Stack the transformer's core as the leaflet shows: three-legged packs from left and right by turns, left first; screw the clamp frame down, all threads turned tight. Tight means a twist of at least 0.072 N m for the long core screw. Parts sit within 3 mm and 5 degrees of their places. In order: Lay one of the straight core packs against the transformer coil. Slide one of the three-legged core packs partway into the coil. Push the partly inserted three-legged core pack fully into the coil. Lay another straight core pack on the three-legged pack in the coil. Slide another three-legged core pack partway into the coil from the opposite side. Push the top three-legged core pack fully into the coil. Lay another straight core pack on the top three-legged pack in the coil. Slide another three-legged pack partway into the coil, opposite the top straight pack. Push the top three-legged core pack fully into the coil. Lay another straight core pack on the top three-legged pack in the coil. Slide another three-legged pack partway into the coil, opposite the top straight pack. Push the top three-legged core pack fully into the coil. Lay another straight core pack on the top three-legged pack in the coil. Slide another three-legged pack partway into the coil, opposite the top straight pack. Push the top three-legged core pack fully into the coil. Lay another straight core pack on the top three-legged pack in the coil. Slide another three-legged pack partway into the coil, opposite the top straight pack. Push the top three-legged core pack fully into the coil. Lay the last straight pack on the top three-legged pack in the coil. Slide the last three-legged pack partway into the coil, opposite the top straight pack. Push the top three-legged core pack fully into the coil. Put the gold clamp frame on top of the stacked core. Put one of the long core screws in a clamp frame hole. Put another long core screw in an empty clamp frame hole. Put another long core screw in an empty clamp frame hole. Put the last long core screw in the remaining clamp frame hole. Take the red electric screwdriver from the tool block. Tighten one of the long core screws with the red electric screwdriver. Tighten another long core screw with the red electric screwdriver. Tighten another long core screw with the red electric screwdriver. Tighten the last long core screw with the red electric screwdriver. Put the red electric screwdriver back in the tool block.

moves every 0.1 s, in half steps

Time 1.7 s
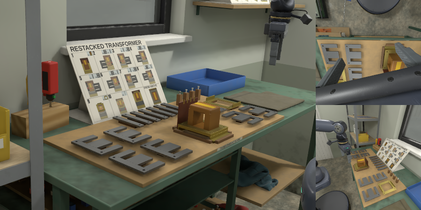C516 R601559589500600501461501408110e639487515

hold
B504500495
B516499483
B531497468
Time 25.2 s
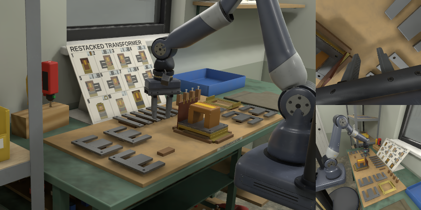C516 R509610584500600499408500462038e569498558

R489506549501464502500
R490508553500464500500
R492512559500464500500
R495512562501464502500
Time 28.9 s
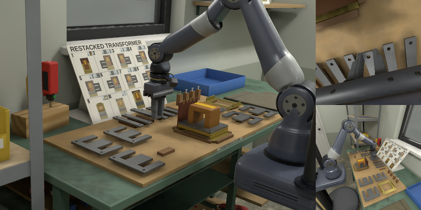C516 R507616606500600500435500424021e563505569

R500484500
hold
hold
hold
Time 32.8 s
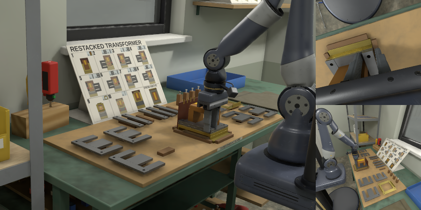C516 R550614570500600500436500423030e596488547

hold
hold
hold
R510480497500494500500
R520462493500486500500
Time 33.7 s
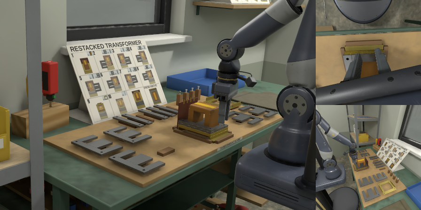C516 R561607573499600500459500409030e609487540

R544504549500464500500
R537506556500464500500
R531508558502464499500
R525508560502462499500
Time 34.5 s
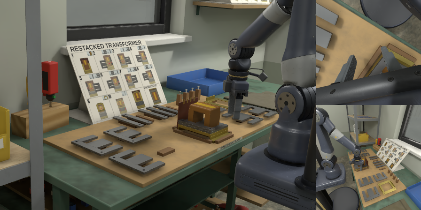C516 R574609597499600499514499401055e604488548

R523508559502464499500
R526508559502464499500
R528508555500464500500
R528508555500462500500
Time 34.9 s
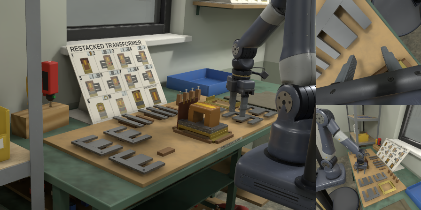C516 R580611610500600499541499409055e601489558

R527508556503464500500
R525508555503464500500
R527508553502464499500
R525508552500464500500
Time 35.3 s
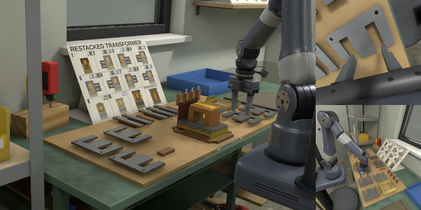C516 R586613622500600500565500424055e601492567

R524508547500468500500
R521508540502472499500
R512504524502482499500
hold
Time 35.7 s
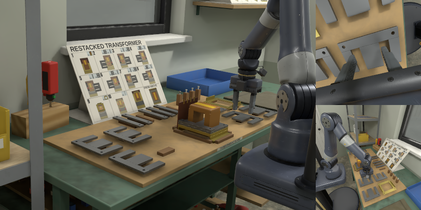C516 R589614629500600500577499436055e601494573

hold
hold
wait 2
R500500497
hold
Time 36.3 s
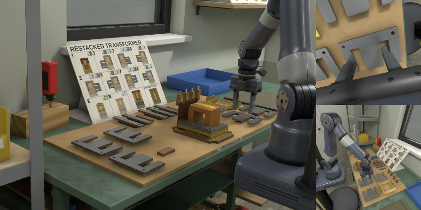C516 R589614629501600500577499436055e601494573

hold
hold
R507508499
R513516497500502500500
R510522497
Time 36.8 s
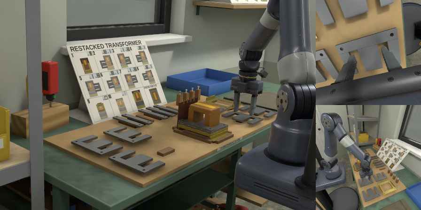C516 R591616629501600500577499436055e601494574

R503524497
R500518500
R500510500
hold
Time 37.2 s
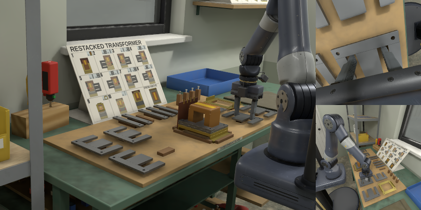C516 R591620629501600500576499436055e601495577

hold
R500498500501500502460
R500498500501500502460
R502500499500500500460
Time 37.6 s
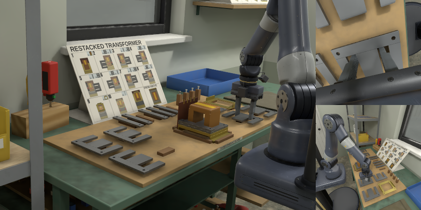C516 R591620629500600500576500436044e601495577

R500500497499500498460
R500498497500500500490
R500488500500500500490
R500476500500500500490
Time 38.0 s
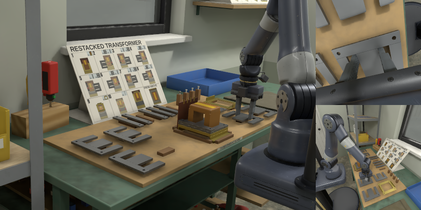C516 R591620629500600500576500435044e601495576

R500472500
R500474500
R500484500
R500492500
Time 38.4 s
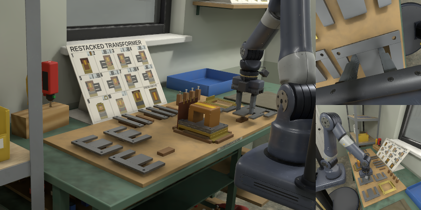C516 R591615629500600500576500436044e602494573

hold
hold
R484488484
R469476469
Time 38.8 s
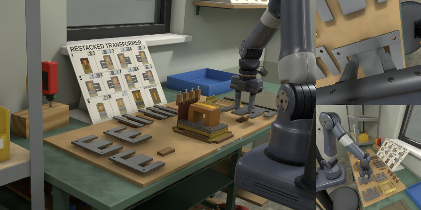C516 R588613627500600500576500435044e602493571

R453472456
R442474444498498501500
R439482437
R439492437
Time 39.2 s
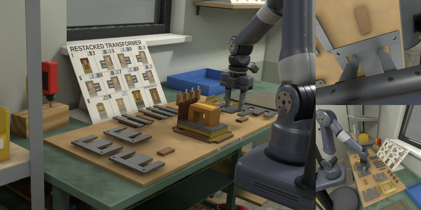C516 R576609614500600500577500436044e600490561

R438504442
R442514450
R451518463
R463514481
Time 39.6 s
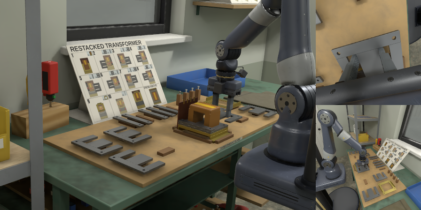C516 R564612605500600500577500436044e596490559

R481508493
hold
hold
hold
hold
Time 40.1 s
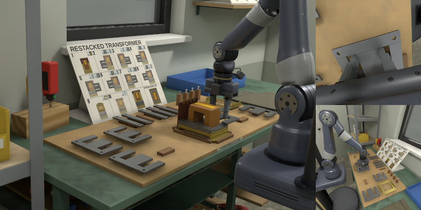C516 R562613604500600500577500436044e594491560

R498498501
R494500500
R492500494
R490498488
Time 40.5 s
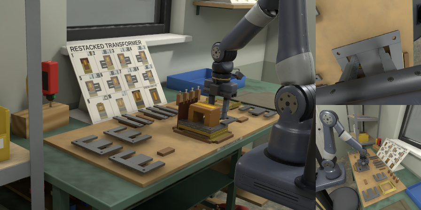C516 R560614604500600500577500436044e594491560

R486496480
R482496476
R480498473
R481498474
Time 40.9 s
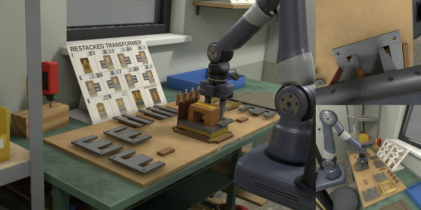C516 R556614598500600500577500436044e593490558

R486498480
R490500488
R495502494
hold
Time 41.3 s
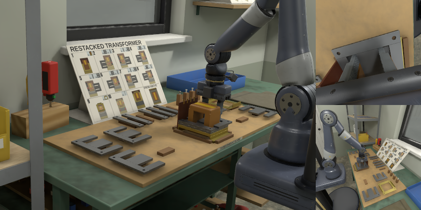C516 R554614596499600500577501436044e592490557

R502500499499500498500
hold
hold
R500498500500500500500
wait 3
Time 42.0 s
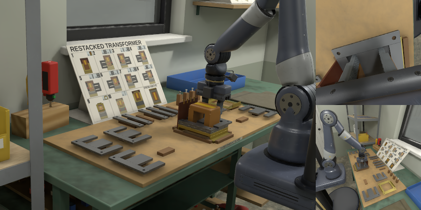C516 R554614596500600500577501436044e592490557

R501500502500500500510
hold
hold
hold
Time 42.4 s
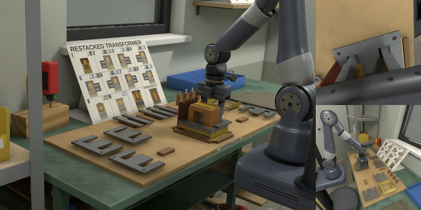C516 R554614596500600500577501436054e592490557

R502494499
R502480499499500498500
R507472505
R520478520
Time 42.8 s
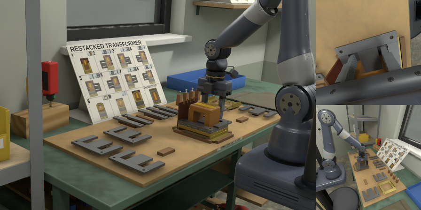C516 R555610597500600500577500436054e594490555

R530490535
R537500544
R534514540
R519538523
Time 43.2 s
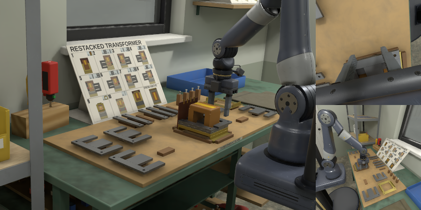C516 R562612605500600500577500436054e595490558

R503546503
R495526491
R490506485
R485500479
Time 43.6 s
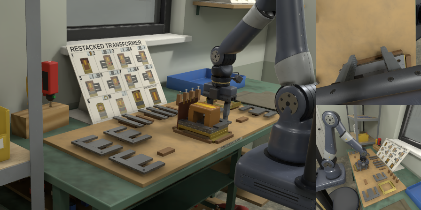C516 R560617603500600500577500436054e592492562

R482498479498502501500
R486498483
R491500486
R494500490
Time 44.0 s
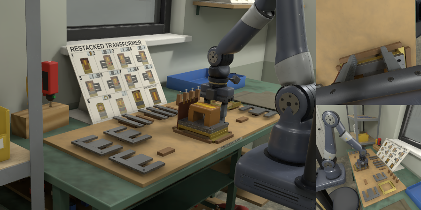C516 R557617600500600499576500435054e591491561

R495500494
hold
hold
R509488511500506500500
R515474524500512500500
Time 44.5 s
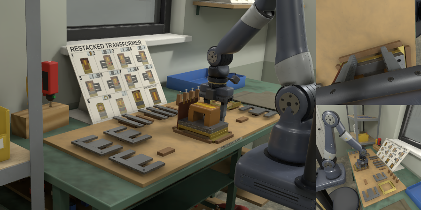C516 R557616600500600499575500434054e591491560

R511468532500522500500
R503472531500532500500
R493478529502538499500
R488484526502538499484
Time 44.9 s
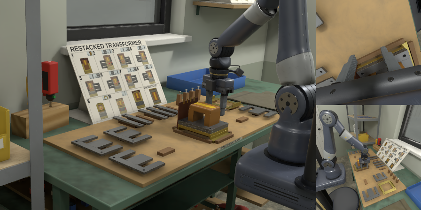C516 R558610607500600500559500419054e594491560

R484492524500538500500
R482496523500538500500
R482498523500536500500
R482500523500536500500
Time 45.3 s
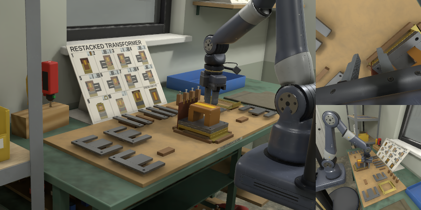C516 R554609612500600500533500406038e591492563

R485502523500536500500
R488502523500536500500
R489502525500538500500
R491502523500538500500
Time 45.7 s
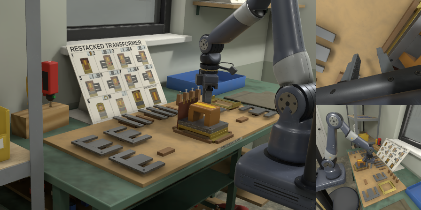C516 R551609618500600500505500400038e588494567

R488502523500536500500
R482502523500536500500
R473506518500538500500
R463506513500536500500
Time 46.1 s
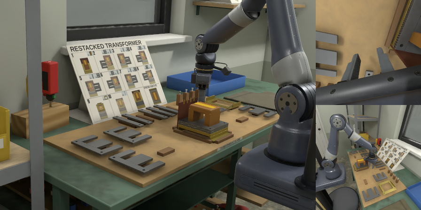C516 R547610622500600499476499403038e585496571

R450508509502536499500
R439512505502536499500
R426514499500538500500
R421512496501536502500
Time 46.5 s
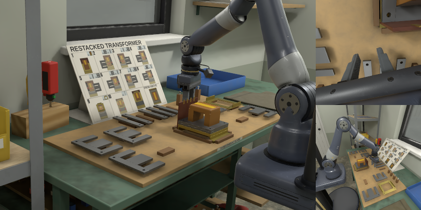C516 R534613624501600500450500413038e577500575

R430510494501530502500
R446508496498524501500
R472504498498514501500
hold
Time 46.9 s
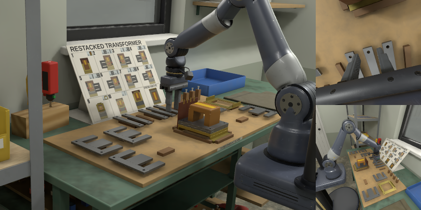C516 R521615623501600499435500424038e570504577

R502500499
hold
hold
R503508500
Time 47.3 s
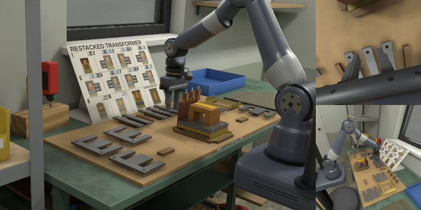C516 R521615623500600500435500424038e570504577

R504518502
R504522502
R503520500
R502514499
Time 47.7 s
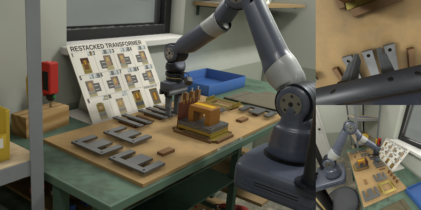C516 R522620623500600500435500424038e568506578

R502508499
hold
hold
R503498500500500500462
hold
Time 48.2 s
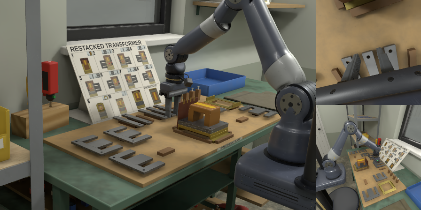C516 R522620623500600499435500424037e568507579

hold
hold
hold
hold
R502496499
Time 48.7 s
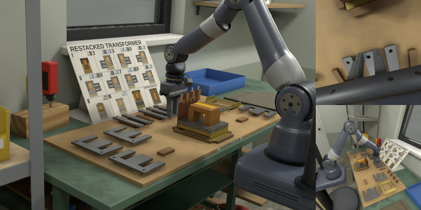C516 R522620623500600500435500424021e568507579

R502486499
R500476500
R502474499501500502500
R502476499
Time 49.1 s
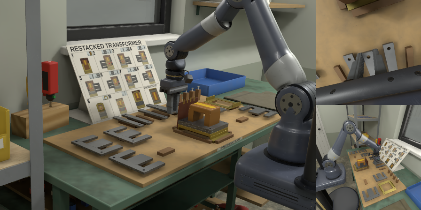C516 R522617623500600500435500424021e569505577

R502484499
hold
hold
R531484500
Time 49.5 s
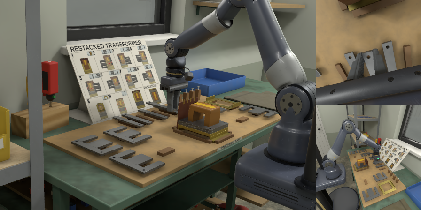C516 R522615623500600500435500424021e570504577

R562468500
R587462497
R600468494500502500500
R603476476
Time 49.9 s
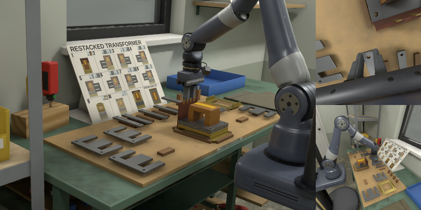C516 R539608622500600500435499424021e582497572

R597482454502502499500
R590488437502502499500
R584492426500502500500
R580494422
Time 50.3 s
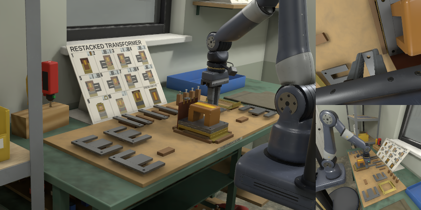C516 R559606609500600500434500425021e596490558

R575496421
R555504414
R529510413500498500500
R495516439499496498500
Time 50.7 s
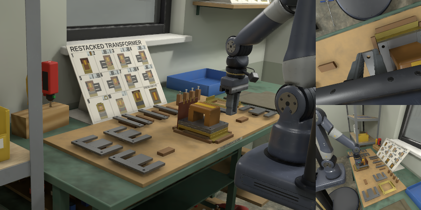C516 R571607591500600501434500425021e606487543

R470520468499496498500
R473514489
hold
R498498501500500503500
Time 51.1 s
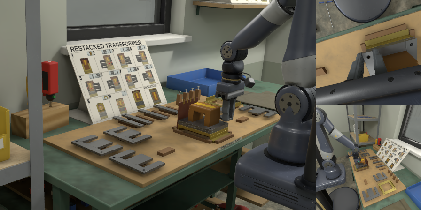C516 R566610586501600500435500424021e604488545

hold
hold
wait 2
R496504498
R492510499
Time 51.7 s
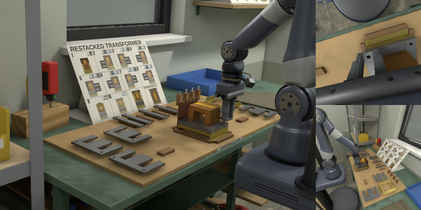C516 R566610586500600500435500424021e603488546

R492510499
R493506501
R497504500
R500502500
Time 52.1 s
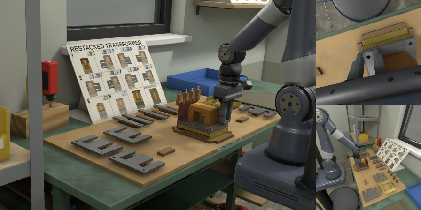C516 R564612586500600500435500424021e601488548

R500500500
R500500500500500500510
R500500500500500500509
hold
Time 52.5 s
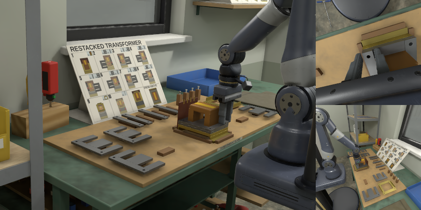C516 R564612586500600500435500424031e601488548

R501500502
hold
hold
hold
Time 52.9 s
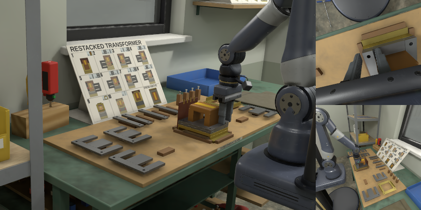C516 R564612586500600500435500424030e601488548

R505478490500506500500
R508458478500514500500
R503456461500524500500
R495468447500532500500
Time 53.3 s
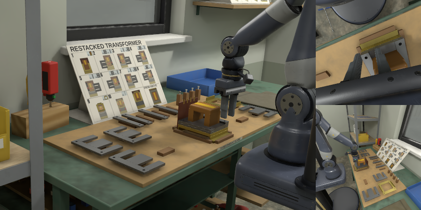C516 R565605580500600500425500434030e608487540

R481484443500536500500
R466496447500538500525
R451504455499538498500
R443506464497536500500
